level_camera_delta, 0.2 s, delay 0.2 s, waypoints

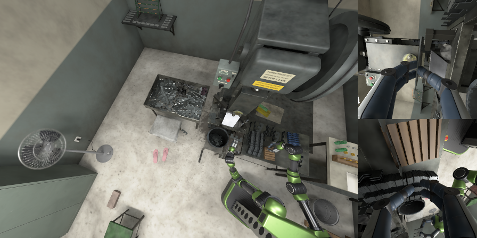R 826 1340 124, -34 93 -13, -25 -22 -94, 12, tips 0 -15 145, 12 14 146, -12 14 146. L 498 1339 217, 44 -16 88, 3 99 16, 0, tips 0 7 144, 12 -6 146, -12 -6 146. Base. Camera 2167, -8 94 33, 100 9 0

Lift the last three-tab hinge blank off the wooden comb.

R563528515517489473499t500500500i500499500m500500500 L500500633468487508500t500475484i500521488m500519490 B500499500
